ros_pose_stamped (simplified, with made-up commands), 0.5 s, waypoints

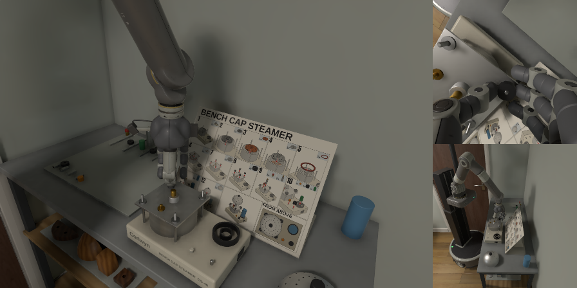R 524 34 939, 0 0 -100, 49 87 0, 23, tips 0 -22 175, 30 17 176, 0 25 178, -30 17 176. Base. Camera 282 -511 1342, 51 73 -45, 84 -54 7
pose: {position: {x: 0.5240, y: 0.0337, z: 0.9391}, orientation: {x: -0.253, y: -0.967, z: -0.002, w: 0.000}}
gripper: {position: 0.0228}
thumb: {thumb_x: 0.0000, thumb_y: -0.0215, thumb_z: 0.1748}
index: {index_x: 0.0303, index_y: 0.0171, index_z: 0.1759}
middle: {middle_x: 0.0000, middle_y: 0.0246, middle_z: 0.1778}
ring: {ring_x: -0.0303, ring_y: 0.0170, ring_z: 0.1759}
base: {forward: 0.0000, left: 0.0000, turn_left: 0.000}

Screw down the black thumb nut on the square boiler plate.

pose: {position: {x: 0.5233, y: 0.0358, z: 0.9397}, orientation: {x: -0.726, y: -0.688, z: 0.000, w: 0.003}}
gripper: {position: 0.0074}
thumb: {thumb_x: 0.0000, thumb_y: -0.0110, thumb_z: 0.1718}
index: {index_x: 0.0303, index_y: 0.0151, index_z: 0.1763}
middle: {middle_x: 0.0000, middle_y: 0.0156, middle_z: 0.1758}
ring: {ring_x: -0.0303, ring_y: 0.0150, ring_z: 0.1762}
base: {forward: 0.0000, left: 0.0000, turn_left: 0.001}
